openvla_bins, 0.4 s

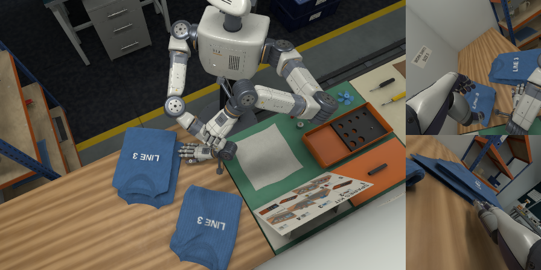R -29 130 1514, -24 36 90, -95 -27 -14, 30, tips 56 104 74, 26 143 97, 3 155 100, -19 145 97, -40 123 85. L 48 -2 1082, 4 43 90, 80 -55 23, 60, tips 15 -9 124, 21 -84 126, 4 -84 125, -12 -84 122, -27 -87 110. Base. Camera 2201, -4 -42 -91

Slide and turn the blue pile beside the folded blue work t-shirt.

139 139 123 128 134 138 40 128 128 128 128 128 128 129 128 129 128 129 127 128 128 128 128 128 128 128 128 128 159 128 128 128 128 128 128 128 128 128 128 128 128 128 128 128 128 128 128
